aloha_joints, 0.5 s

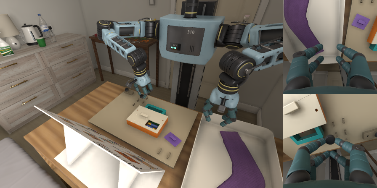R joints 99 39 -106 114 -78 78 0, 376 -97 102, -17 5 -98, -32 -95 1, 19, tips 19 -16 131, 19 19 130, -19 7 127, -19 -5 127. L joints 122 58 -124 110 104 -80 135, 442 263 155, -3 0 -100, 0 -100 0, 32, tips 19 24 131, 19 -24 131, -19 -24 131, -19 24 131. Torso joints 629. Base. Camera 914 242 563, -67 -45 -59, -53 85 -4
[2.128, 1.020, -2.168, 1.927, 1.820, -1.398, 2.363, 0.29, 0.019, 0.024, 0.131, 0.019, -0.024, 0.131, -0.019, -0.024, 0.131, -0.019, 0.024, 0.131, 1.724, 0.672, -1.853, 1.981, -1.357, 1.357, 0.003, 0.17, 0.019, -0.016, 0.131, 0.019, 0.019, 0.130, -0.019, 0.007, 0.127, -0.019, -0.005, 0.127, 0.629, 0.000, 0.000, 0.000]

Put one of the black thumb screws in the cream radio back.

[2.126, 1.021, -2.170, 1.929, 1.818, -1.395, 2.363, 0.29, 0.019, 0.024, 0.131, 0.019, -0.025, 0.131, -0.019, -0.025, 0.131, -0.019, 0.025, 0.131, 1.646, 0.052, -1.786, 1.317, -1.358, 1.527, -1.022, 0.04, 0.018, -0.007, 0.127, 0.019, 0.003, 0.125, -0.019, 0.001, 0.125, -0.019, 0.001, 0.124, 0.630, 0.000, 0.000, 0.000]
